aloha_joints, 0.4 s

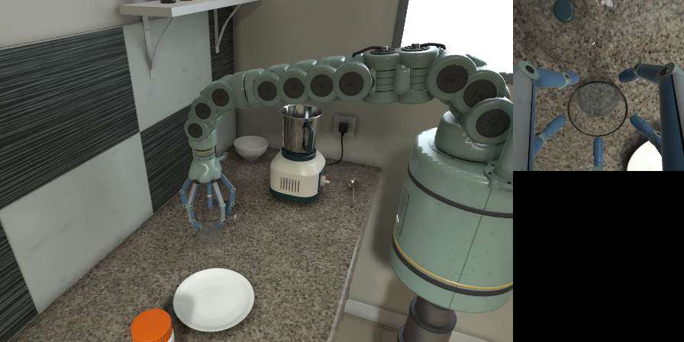R joints -11 32 3 1 1 26 -109, 656 86 88, -1 0 -100, -43 90 0, 93, tips 0 -52 192, 51 -17 192, 31 43 191, -31 43 191, -52 -17 192. Torso joints 380. Camera 171 865 738, 34 -81 -48, -92 -39 0
[-0.200, 0.565, 0.044, 0.026, 0.012, 0.450, -1.910, 0.51, 0.000, -0.052, 0.192, 0.051, -0.017, 0.192, 0.031, 0.043, 0.191, -0.031, 0.043, 0.191, -0.052, -0.017, 0.192, 0.380]

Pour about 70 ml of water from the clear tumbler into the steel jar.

[-0.191, 0.600, 0.037, 0.001, 0.019, 0.445, -1.906, 0.43, 0.000, -0.044, 0.192, 0.043, -0.014, 0.192, 0.026, 0.036, 0.191, -0.026, 0.036, 0.191, -0.043, -0.014, 0.192, 0.380]
